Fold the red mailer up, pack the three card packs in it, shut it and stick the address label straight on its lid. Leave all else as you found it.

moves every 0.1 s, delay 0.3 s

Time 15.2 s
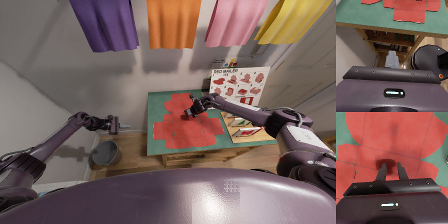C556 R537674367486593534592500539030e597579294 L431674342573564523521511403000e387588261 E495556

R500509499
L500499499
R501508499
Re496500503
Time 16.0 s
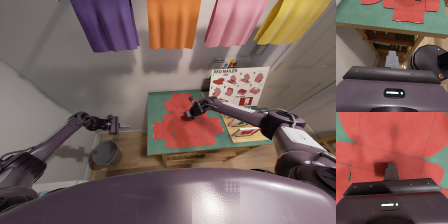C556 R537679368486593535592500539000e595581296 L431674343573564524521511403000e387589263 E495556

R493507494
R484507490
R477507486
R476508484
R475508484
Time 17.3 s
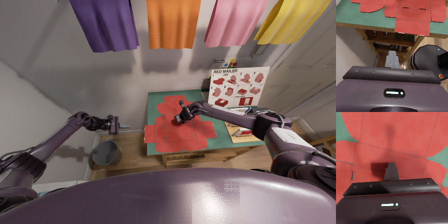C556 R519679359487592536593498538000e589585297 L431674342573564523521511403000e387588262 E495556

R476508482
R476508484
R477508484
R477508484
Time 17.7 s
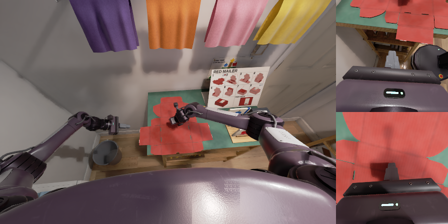C556 R510679355487592536593499538000e584587298 L431674343573564523521511403000e387589262 E495556

R477508484
R478508485
R477508484e483506502
R477508485e483505502
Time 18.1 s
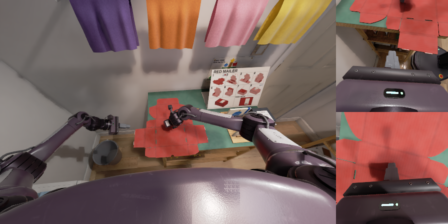C556 R501679350487592536592499538000e579590298 L431674342573564523521511403000e387589262 E495556

R477508485e483506501
R477508484
R477508484
R478508485
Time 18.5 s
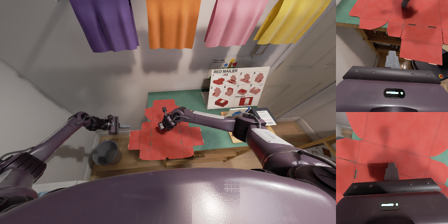C556 R493679346487592536593498538000e573592299 L431674342573564523521511403000e387588262 E495556

R479508485
R485508488
R491508492
R496508493
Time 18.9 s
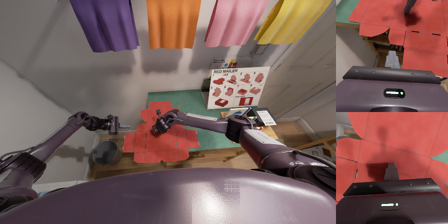C556 R484679342487592536592499538000e567594299 L431673342573564523521511403000e387588262 E495556

hold
hold
R499496491500500501500 L503504503
R498486485503500502500 L506510507500501500500
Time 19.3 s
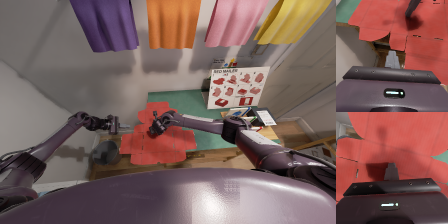C556 R480679340486592536592499538000e564595298 L431674343573564523521511403000e387588262 E495556

R498485483510501504500e516495501 L507513507
R499493477514502506500e515491504 L506514505500501500500
R500498473516503507500e507487509 L505517501
R499499473516503506500e493483516 L506517499
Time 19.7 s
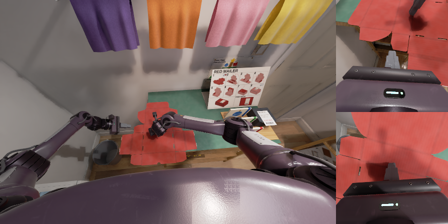C556 R479676336485592538592499538000e567596297 L432676344573564523521511403000e390589265 E495556

R498499473516503506500 L512511499
R497499474516503506500 L518502500
R500503477515503506500 L515488499501500499500
R501508482512502505500 L509476499502500497500
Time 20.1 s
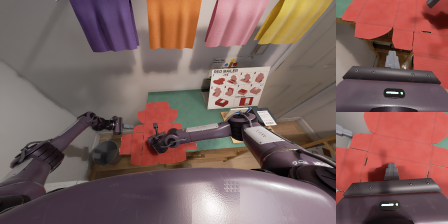C556 R478674325480579558594499534000e569590301 L434683346574564522520511403000e396591271 E495556

R501512489507501502500 L509470499501500496500
R501513495 L513472500501500495500
R503510499 L518491500502500495500
R503508499 L522511501501500496500
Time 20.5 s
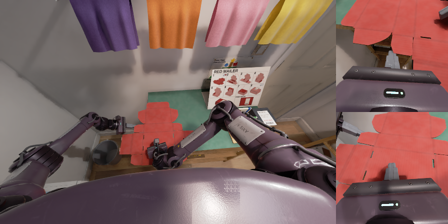C556 R477676316476563574595500530000e552584307 L440679346575562523520512403000e395592267 E495556

L523521501500500497500
R502508500498499499500 L522519503
L523513502
L522505501501500501500
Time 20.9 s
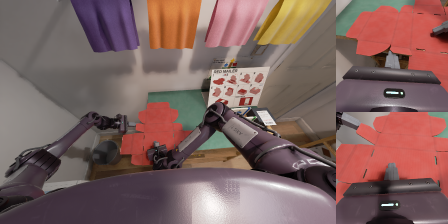C556 R477678316476560576596500530000e548585308 L447676347579557524521512403000e395594268 E495556

L516495499506502501500
L509486498510504501500
L504482497510503495500
L503480496507501488500
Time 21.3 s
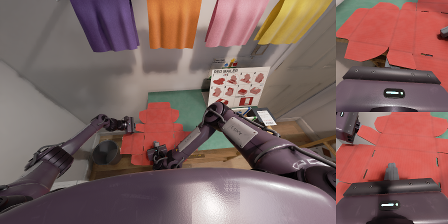C556 R477678316476560577595500530000e547584307 L456682348579556524521512403000e401597269 E495556

L503478492505502486500
L503477489505503487500
L503479485503504490500
L503482482502506493500
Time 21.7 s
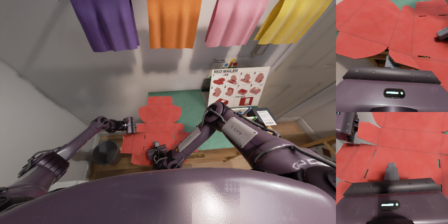C556 R477677316476560576595500530000e547585307 L457677347584547528520523405000e398598265 E495556

L504487478500509497500
L504492475499511501500
L504497475498510506500
L503502477498508510500
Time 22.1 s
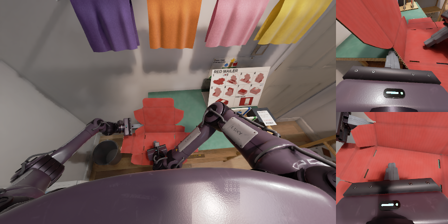C556 R477678316476560576595500530000e548585307 L458669341591533525517526405000e396597262 E495556

L503505478498504512500
L502506480497502513500
L502504485497501508500
L501503493498501502500
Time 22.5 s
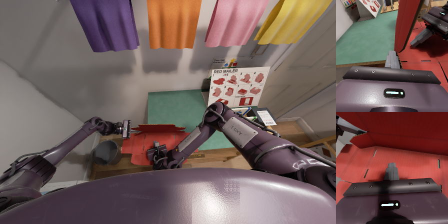C556 R477678316476560576595500530000e547585307 L459667332591540513502525403000e391593261 E495556

L500500502500501493500
L498497512501500487500
L497498520501495487500
L496502525501490490500
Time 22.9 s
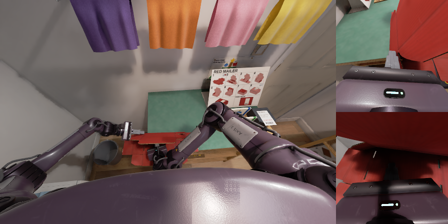C556 R477678316476560576595500530000e547585307 L459668328586550511499524403000e388592257 E495556

L493509526499488496500
L489513526496488502500
L486511519491491506500
L484507511486493507500
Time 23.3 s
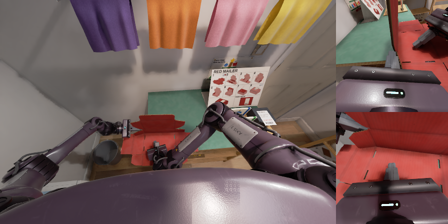C556 R477678316476560576595500530000e547585307 L458667337593533518510525404000e394595263 E495556

L483505507484494507500
L482506504485495508500
L481508497489497511500
L481508492493499514500
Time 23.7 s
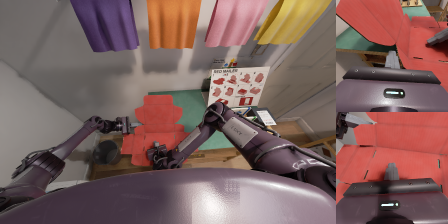C556 R477678316476560576595500530000e547585307 L452671345587541526523514404000e396596265 E495556

L487505493496499510500
hold
L501500500
hold
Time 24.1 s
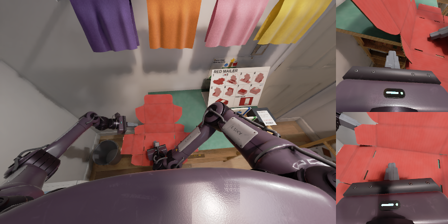C556 R477678316476560576595500530000e547585307 L443674345578559522527501404000e393593265 E495556

R503508499497499499500 L503499498500501500500
R503509498492499497500 L509496490499502502500
R502510498487500495500 L514492481499503503500
R504510498485500495500 L514488476500502502500
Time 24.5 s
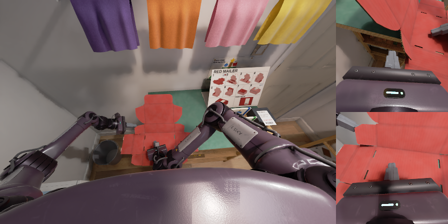C556 R477678316476560576595500530000e547585307 L442675344576561522527501404000e392592265 E495556

R505511498485499495500 L513486476500501501500
R504511499485499494500 L516488478499500501500
R505511498486499494500 L520490482499498502500
R505511498491499497500 L524493487499497503500
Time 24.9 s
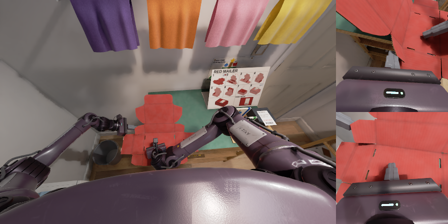C556 R476678316479571568596501529000e558589305 L446672338575564519524501403000e388592258 E495556

L526496491499497503500
L528500496499496503500
R505510498498499498500 L527503502499495503500
L524507506499495503500
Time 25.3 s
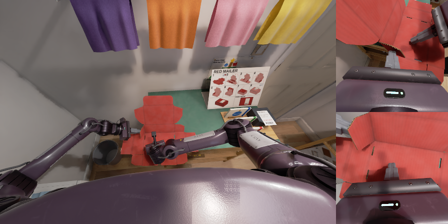C556 R476678316482582555595501530000e568596297 L454668330572567520527500404000e385591250 E495556

L520509509499494502500
L515510510499494502500
L510510511500495502500
L506506507
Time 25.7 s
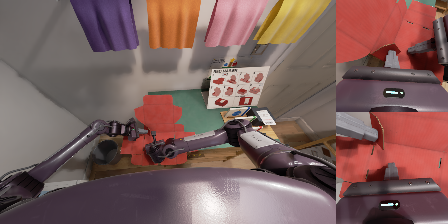C556 R476678316482582555595501530000e568597297 L465669330567570524534500406000e389596250 E495556

L503502502500499500500
hold
L501500499
hold
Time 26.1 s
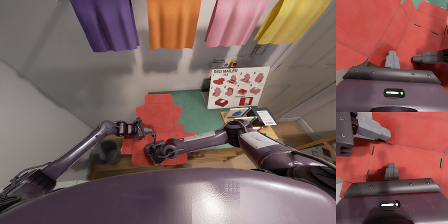C556 R476678316482582555595501530000e568597297 L470673334564572528540500408000e393599252 E495556

hold
hold
hold
hold
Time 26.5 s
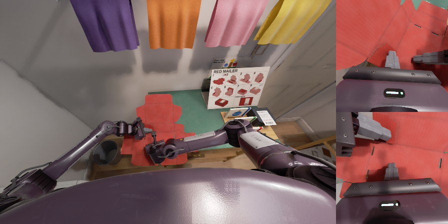C556 R476678316482582555595501530000e568597297 L470673334564572528540500409000e393599252 E495556

L500501500
hold
L501500500
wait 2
L493493490501500499500
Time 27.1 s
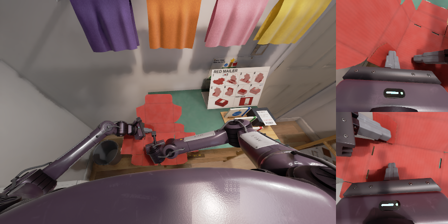C556 R476678316482582555595501530000e568597297 L470673334564572528540500408000e393599252 E495556

L484487481501500498500
L477486479501498497500
R505508498 L474488480502496497500
R506497500498498498500 L472491477502493496500
R506487501498495498500 L475493472502490495500
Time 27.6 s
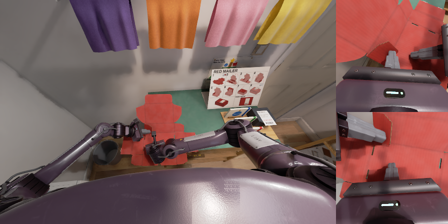C556 R476678316482582554595501530000e567597296 L466670330565571529540500409000e389597247 E495556

R505485502498490499500e513492503 L485493464503489495500
R506493501498485498500e512488506 L494492457504488495500
R507499501498483497500e512488506 L498492455504487496500
R506500501498483498500e510488507 L501494456504487496500
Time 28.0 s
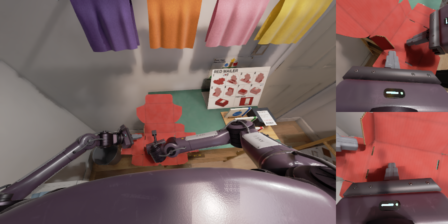C556 R478676316482583553594499534000e571596295 L455666320565566537550500413000e380587232 E495556

R506500501498483498500 L512501459503490496500
R506500501498483497500 L524508463502493497500
R506500501498483498500 L531511464502493498500
R506500501498483498500 L532512463502494499500
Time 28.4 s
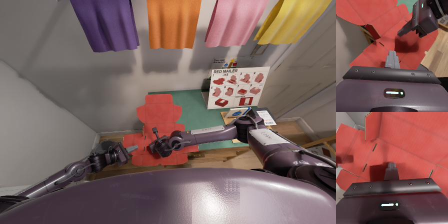C556 R480674317473585545583498555000e576591299 L452663301561559552565500424000e374573219 E495556

R507500499499482498500e504485508 L532511463502494499500
R507500500499483498500 L531511464502494499500e522516476
R506500501498483497500 L531512463502494498500
R506500501498483497500 L528511466501495498500
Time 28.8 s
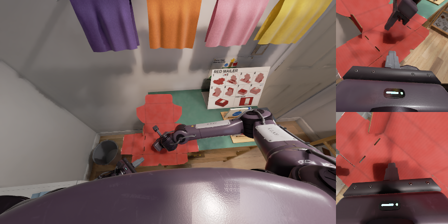C556 R482674317466588534566497575000e580586301 L464667285557556560572500431000e380578208 E495556

R506500500498483498500 L518506479501497499500
R507500500498483498500
R507500501498483497500
R506500501498483497500 L500500500
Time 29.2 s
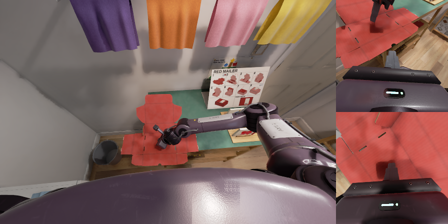C556 R484674318462590522543496590000e581580305 L477672270553553566578500437000e391585198 E495556

R506500500498483498500
R507501499498483498500
R506505499499487498500e492494506
R504510499499492499500e491499504
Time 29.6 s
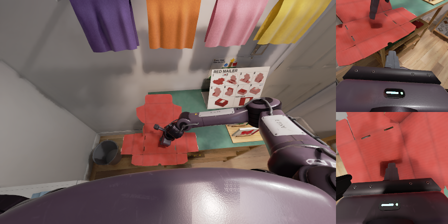C556 R487674319461592509518498598000e581576307 L478673268553552567579500438000e392585196 E495556

R502513500500496499500
R501513499
R500508499500500500500
R502508498
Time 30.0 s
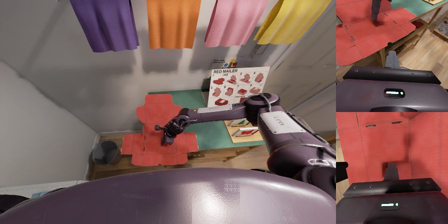C556 R489677319462593499498500600000e579574309 L478673268553552567579500438000e392585196 E495556

R509508494
R517508489
R524508485
R528509483
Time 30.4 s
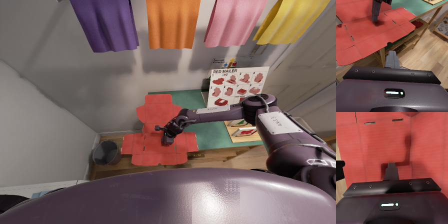C556 R489679320462593499497500600000e578575310 L478673269553552567579500438000e392586197 E495556

R528509483
R527509483
R521509486
R513509492
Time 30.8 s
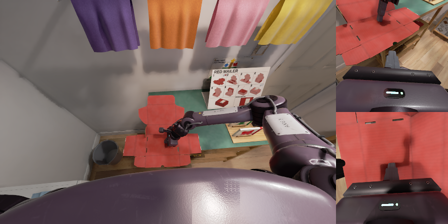C556 R495679316461592500497499600000e585574306 L479673268553552567579500438000e393585196 E495556

R509509494
hold
hold
hold
